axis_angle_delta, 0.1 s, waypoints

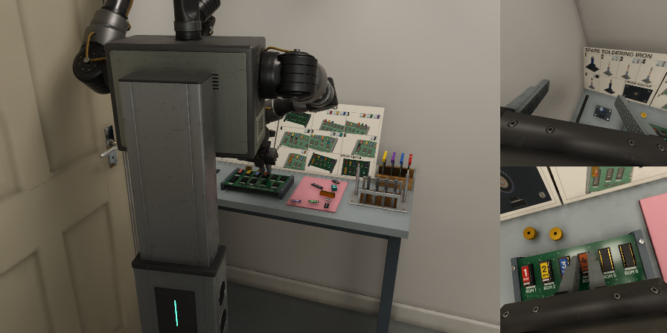R 568 -109 50, 50 -9 -86, -18 -98 0, 14. L 553 140 498, 74 31 -60, 5 -91 -41, 110. Base. Camera -1029 -364 749, 90 18 -39, 19 -98 -1

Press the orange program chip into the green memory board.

right position: 0.0 0.0 -0.2; rotation: 0.88 -0.35 -0.31 0.1; gripper: 0.0
left position: 0.0 0.0 0.1; rotation: -0.37 0.91 0.21 0.3
base: 0.0 0.0 0.0
